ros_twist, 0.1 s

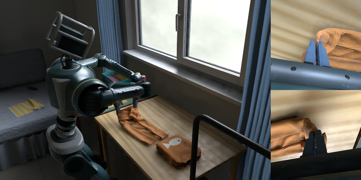R 332 116 846, 20 9 -98, -10 99 7, 4. L 470 122 841, -8 5 -100, 9 -99 -6, 5. Base. Camera -272 -1196 1674, 45 79 -42, 86 -52 -5

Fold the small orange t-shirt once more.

right_twist: {linear: {x: 0.010, y: -0.069, z: 0.060}, angular: {x: 0.08, y: 0.00, z: 0.04}}
right_gripper: {position: 0.000}
left_twist: {linear: {x: 0.010, y: -0.063, z: 0.060}, angular: {x: 0.12, y: -0.02, z: 0.03}}
left_gripper: {position: 0.000}
cmd_vel: {linear: {x: 0.000, y: 0.000}, angular: {z: 0.00}}
